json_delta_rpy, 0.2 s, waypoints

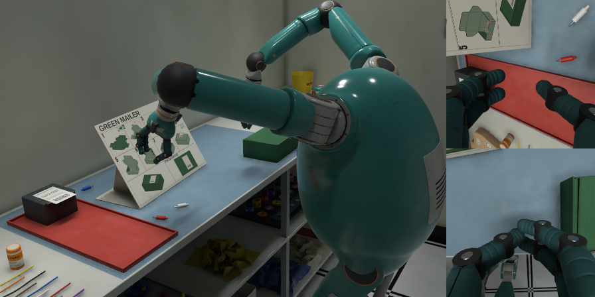R 489 -210 177, 20 1 -98, 0 -100 -2, 0, tips 0 -4 144, 12 4 146, -12 4 146. L 525 261 211, 49 -1 -87, -87 -1 -49, 34, tips 0 26 146, 12 -25 146, -12 -25 147. Base. Camera -422 1234 709, 54 -77 -34, -82 -56 -4

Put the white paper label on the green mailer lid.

{"right": {"position": {"x": -0.1, "y": -0.6, "z": -0.1}, "thumb": {"thumb_x": 0.0, "thumb_y": 0.4, "thumb_z": -0.6}, "index": {"index_x": 0.0, "index_y": 0.0, "index_z": -0.8}, "middle": {"middle_x": 0.0, "middle_y": -0.3, "middle_z": -0.6}}, "left": {"position": {"x": -0.1, "y": -0.9, "z": 0.1}, "grip": 0.26, "thumb": {"thumb_x": 0.0, "thumb_y": 0.0, "thumb_z": 0.1}, "index": {"index_x": 0.0, "index_y": 0.2, "index_z": 0.4}, "middle": {"middle_x": 0.0, "middle_y": -0.3, "middle_z": 0.1}}, "base": {"forward": 1.6, "left": 15.9, "turn_left": 0.0}}
